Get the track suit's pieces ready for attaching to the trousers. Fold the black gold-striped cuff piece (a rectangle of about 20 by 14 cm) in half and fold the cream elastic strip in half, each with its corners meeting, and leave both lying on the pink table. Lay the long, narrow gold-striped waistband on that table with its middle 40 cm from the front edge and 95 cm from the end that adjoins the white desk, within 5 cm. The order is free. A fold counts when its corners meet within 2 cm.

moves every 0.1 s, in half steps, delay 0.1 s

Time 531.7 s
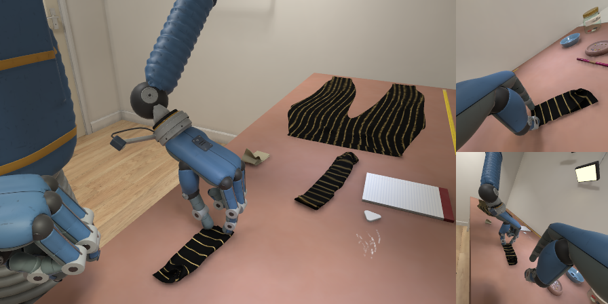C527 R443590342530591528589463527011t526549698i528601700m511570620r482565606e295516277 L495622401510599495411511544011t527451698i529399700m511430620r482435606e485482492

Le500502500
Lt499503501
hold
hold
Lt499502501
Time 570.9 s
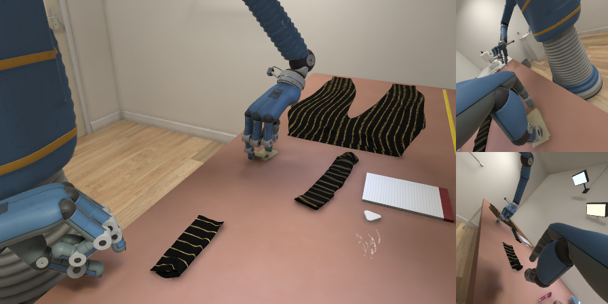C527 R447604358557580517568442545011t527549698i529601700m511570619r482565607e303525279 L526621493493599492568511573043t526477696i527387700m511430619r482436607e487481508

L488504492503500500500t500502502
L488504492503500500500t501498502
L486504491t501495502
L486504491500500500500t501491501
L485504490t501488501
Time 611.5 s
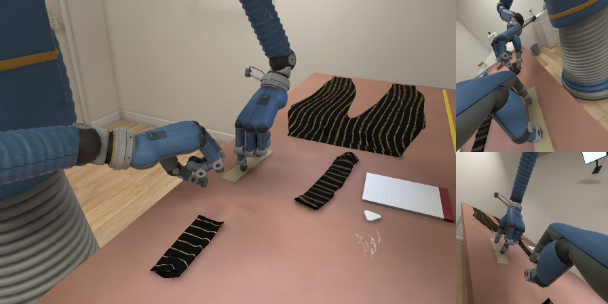C527 R489607432553581525578442523011t527549698i529601700m511570620r482564607e381537313 L519623482500600499550501587050t525479698i526375700m511430618r482436605e484466501

L496506501t501492500m500500495r500500495
L494506500i499501500m500500495r500499495
Lm500500495r500499496
Lm500499496r500498497
Lt501498501i500499501m500499498r500499499
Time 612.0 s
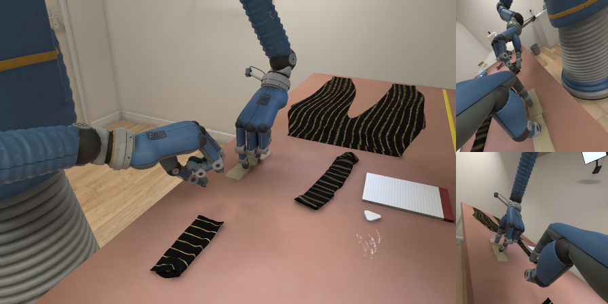C527 R489607431553581525578442523011t527549698i529601700m511570620r482564607e381537313 L519623483500600500550500587033t526466697i527385699m511431609r482435596e484466502

Lt501500501i500498501m500499501r500499502
L496504501499500501500t500505501i499492501m500500506r500501506
L496504501500500500500t500511500i499488500m500500510r500501509
Lt500512500i499488500m500500510r500501508
Lt500513500i500490500r500501506
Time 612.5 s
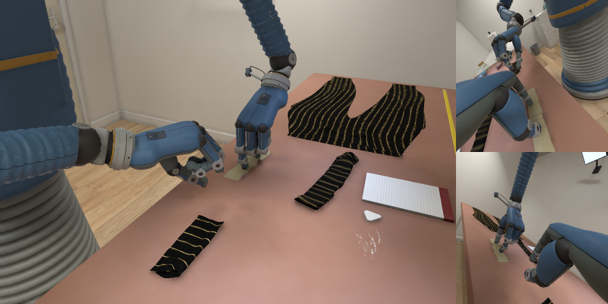C527 R489607431553581525578442523011t527549698i529601700m511570620r482564607e381537313 L519623482500600500550500587038t526469698i526379700m511430613r482435601e484466501

Lt500510500i500492500
Li500493500m500500501
Lt501505501i500495501
hold
hold
Li500496500
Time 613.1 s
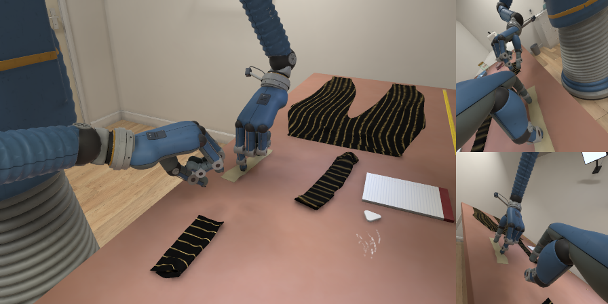C527 R489607432553581525578442523011t527549698i529601700m511570620r482564607e381537313 L519623483500600500550500587054t526480698i526371700m511430619r482436607e484466501

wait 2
Lt501503500i500497500
L496502501t500492500i500508500
L496500501t500489500i500512500
L496496501t500488500i500512500
L496492501t500490500i500506500
L496488501t500497500i500505500
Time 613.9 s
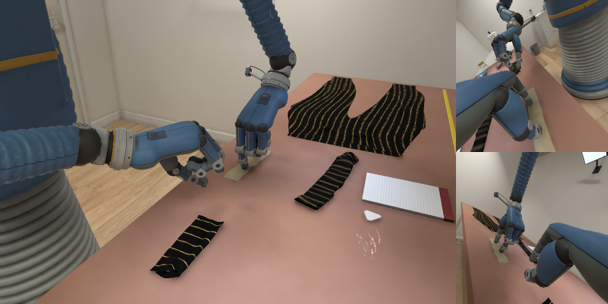C527 R489607432553581525578442523011t527549698i529601700m511570620r482564607e381537313 L519622483500600500550500587041t526472698i526380700m511430619r482436607e484466501

L496482498t500497500
L495482494t500498499i500505499
L492486488t500498500i500501500e501504499
L491492484
L491496481
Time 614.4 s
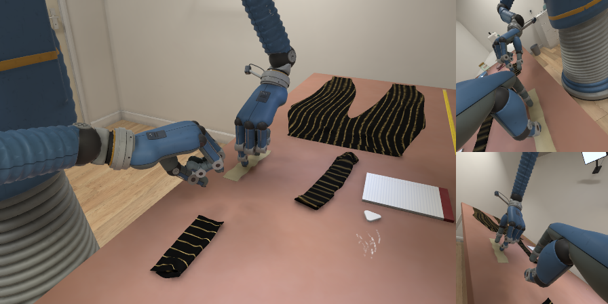C527 R489607432553581525578442523011t527549698i529601700m511570620r482564607e381537313 L519621482500600500550500587033t526466698i527385700m511430619r482436607e483464501

L492498486i500501500
hold
hold
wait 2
L496500498500504500500
L493506498500506500500
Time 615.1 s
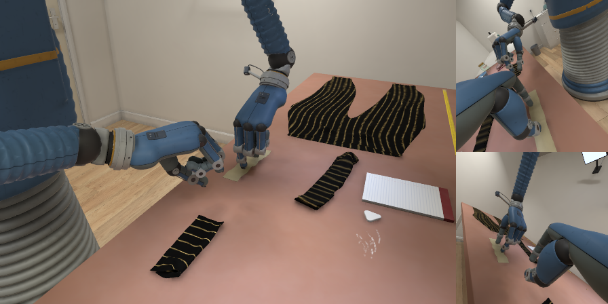C527 R489607432553581525578442523011t527549698i529601700m511570620r482564607e380537313 L518621480500600500550500587033t526466698i527385700m511430619r482436607e483463501

L492512497
L494516497501504499500
L494512497
Lt500499500
hold
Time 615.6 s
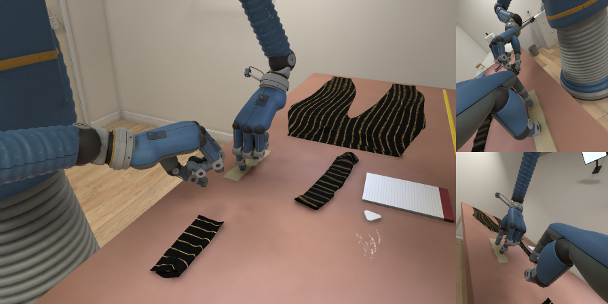C527 R489607432553581525578442523011t527549698i529601700m511570620r482564607e381537313 L517622480500600500552500585033t526466698i527385700m511430619r482436607e483465499

hold
L497506503t500494500i500504500
L498506504i500505500
L500506506t500493500
L501508507t500494500i501506500
L500508508t500494500i501506500
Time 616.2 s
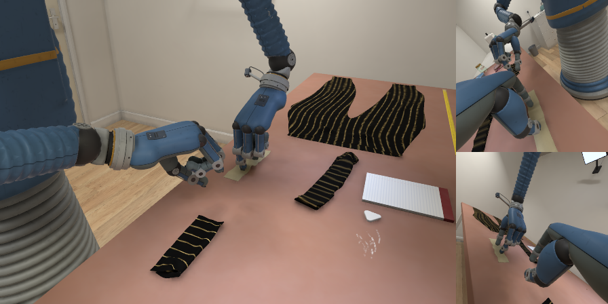C527 R489607432553581525578442523011t527549698i529601700m511570620r482564607e381537313 L517622479500600500553500585028t527462698i527387700m511430619r482436607e483465499

L500508508i501506500
L500508508t500493498i501507498m500500499r500500499
Lt501488497i502513497m500501495r500500495
Lt501486497i502514497
L497504503t501488498i501511498m500501495r500500495
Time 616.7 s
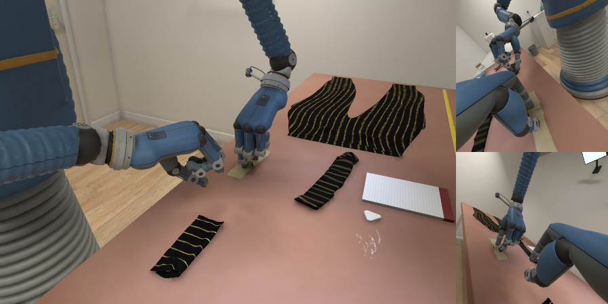C527 R489607432553581525578442523011t527549698i529601700m511570620r482564607e381537313 L518623481500600500553500585017t527455698i528394699m511430619r482436606e484466500

Lt500493499m500500495r500500495
L496502501t500499500i500500501m500500495
Lt499502501i499497501m500500495r500499496
Lt499504502i499496502m500500495r500499496
Li499495502
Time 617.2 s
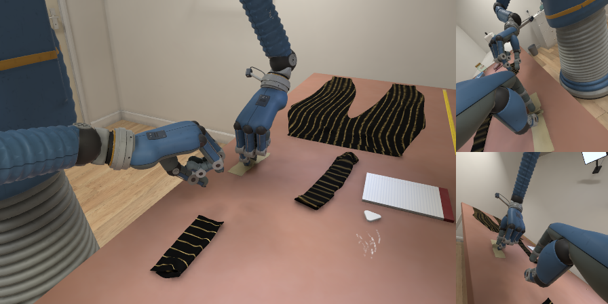C527 R489607432553581525578442523011t527549698i529601700m511570620r482564607e381537313 L518623481500600501553499585000t527443695i530407697m511431609r482435597e484466500

Lt500509502i499491502m500500501r500501501
L496504498t500518502i498483502m499500508r500501508
Lt500523502i497478502m499500507r500501509
L494504497t499521501i497480501r500500509
Lt499517500i497483500m500500504
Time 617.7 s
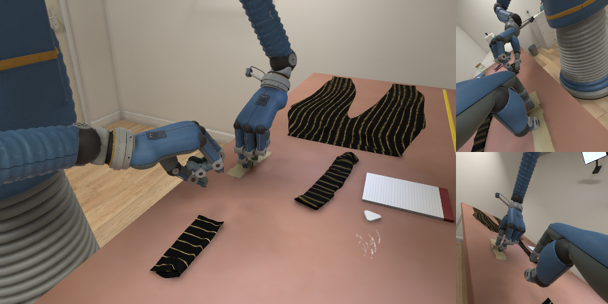C527 R489607432553581525578442523011t527549698i529601700m511570620r482564607e381537313 L518623481500600500553500585019t527457698i528394699m511431613r482436602e484466500

L493506498t500512500i498487500
L493504498i498491500m500500504
L493504498m500499503
L493504498t500495500i500500501
L493504498t501488499i501507500m500499498r500499496
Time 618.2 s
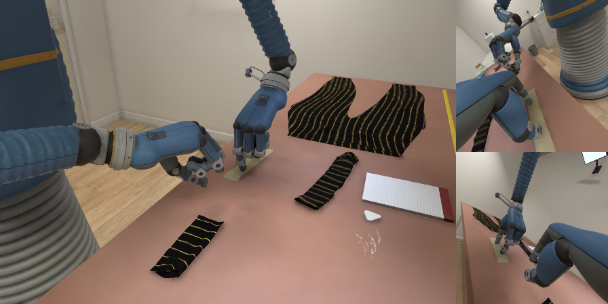C527 R489607432553581525578442523011t527549698i529601700m511570620r482564607e381537313 L518623480500600500553500585042t526472698i526378699m511431618r482436606e484465500

L493504498t501482498i502513499m500501495r500500495
L493504498500500500500t501485498i502513498m500501495r500500495
Lt500493499i501508499m500500495r500500495
Lt500499501m500500495r500500495
Lt500502501i499499501m500500495r500499496
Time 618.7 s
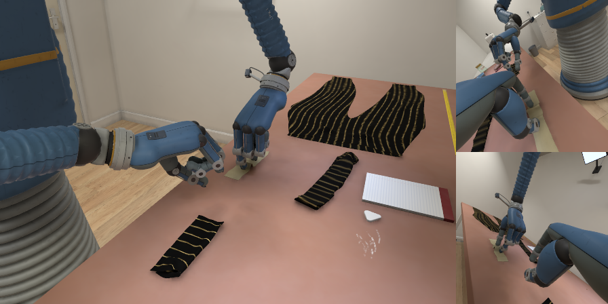C527 R489607432553581525578442523011t527549698i529601700m511570620r482564607e381537313 L518623480500600500553500585018t527455696i528391698m511431612r482435600e484466500

Lt500503501i499497501m500500495r500499496
Lt500503501m500498498r500498498
Lm500499501r500499501
Lm500499504r500500503
Lt500503501m500500505r500501504
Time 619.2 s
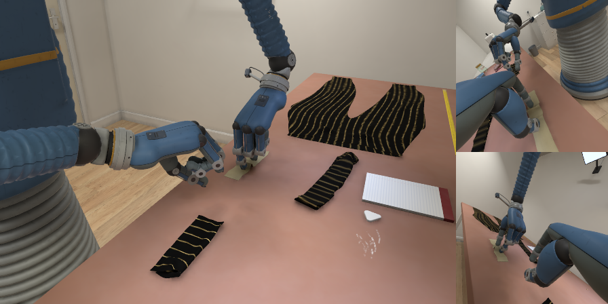C527 R489607432553581525578442523011t527549698i529601700m511570620r482564607e381537313 L518623480500600500553500585020t527455697i527390699m511430607r482433595e483465500

Lm500500505r500501504
Lt500504501i500498501m500500505r500501504
Li500498501
Lt499506501i499496501m500500503r500501503
L496502501t499510501i499493501m500500504r500500504
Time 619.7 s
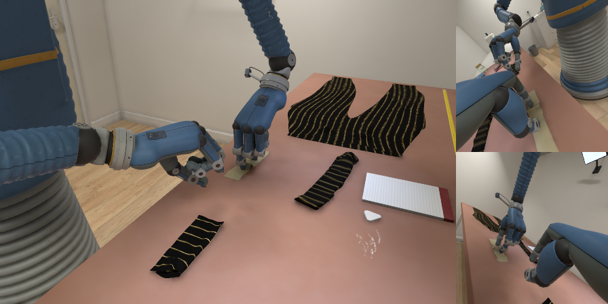C527 R489607432553581525578442523011t527549698i529601700m511570620r482564607e381537313 L518623480500600500553500585021t527457697i528389699m511430614r482435602e483465499

Lt500513501i499492501r500500504
Lt500512500i499493500m499500504r500500503
Lt500509500i499494500
Lt500507500i499494500m500500501
hold
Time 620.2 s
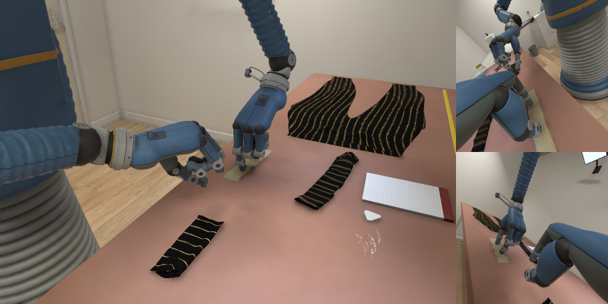C527 R489607432553581525578442523011t527549698i529601700m511570620r482564607e381537313 L518623480500600500553500585037t526469697i527382700m510430620r482435606e484465500

hold
hold
Lt500502501
Lt500501501
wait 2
Lt500501500
hold
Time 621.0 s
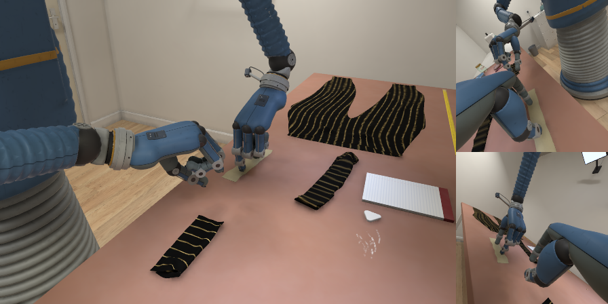C527 R489607432553581525578442523011t527549698i529601700m511570620r482564607e381537313 L518622480500600500553500585041t526471698i526379700m511430620r482435607e483465499

Lt501500500i500499500
Lt500493500i500503500
L496498501t500485500i501511500
L494494500t500484500i501512500
L494488500t500487500i501512500
L496482498t500494500i501510500
L499480501496500501500t500497500i500505500
